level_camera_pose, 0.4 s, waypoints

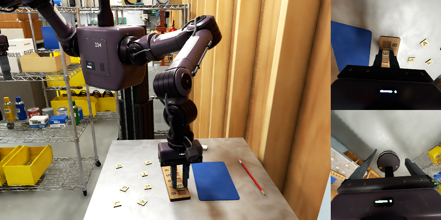R -529 171 766, 0 100 0, -82 0 58, 110. L 35 439 565, 0 100 0, -99 0 -16, 19. Camera 1361, 0 36 93, 100 1 0
R368543442500600500418500558110 L509610391500600500401500484019

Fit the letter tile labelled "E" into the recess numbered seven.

L509610392500600500401500484034
